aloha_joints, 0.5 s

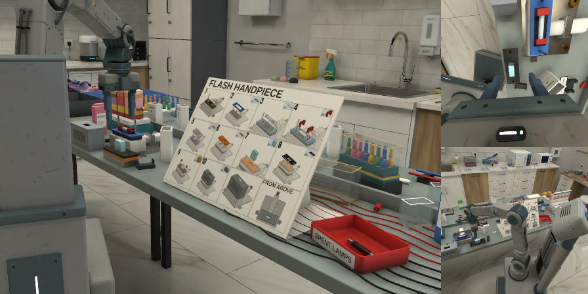R joints 30 6 -2 107 0 67 -53, 409 -220 140, 0 0 -100, 35 -94 0, 62. Torso joints 401. Base. Camera -893 -50 384, 91 -34 -25, -34 -94 2
[0.528, 0.100, -0.037, 1.873, 0.006, 1.167, -0.929, 0.56, 0.401, 0.000, 0.000, 0.000]

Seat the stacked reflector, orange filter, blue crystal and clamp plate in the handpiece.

[0.527, 0.117, -0.042, 2.011, 0.008, 1.017, -0.935, 0.56, 0.401, 0.000, 0.000, 0.000]
